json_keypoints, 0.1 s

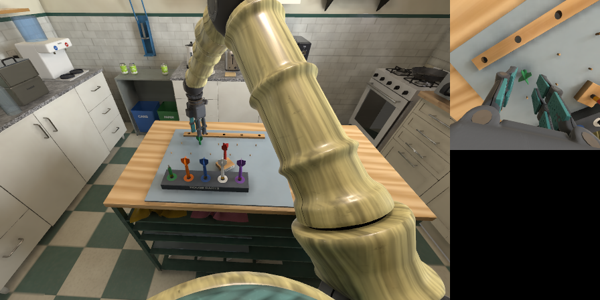R 888 -203 103, -1 0 -100, -94 -33 1, 41. Base. Head -23 41. Camera 128 -33 636, 70 -29 -66, -38 -92 0
{"arm": {"points": [888.6, -202.9, 222.6, 916.3, -192.8, 102.5, 859.3, -213.0, 102.8]}, "base": [0.0, 0.0, 0.000], "head": [-0.393, 0.716]}

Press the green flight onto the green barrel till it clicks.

{"arm": {"points": [888.2, -201.8, 210.3, 913.1, -192.7, 90.1, 861.8, -211.0, 90.5]}}
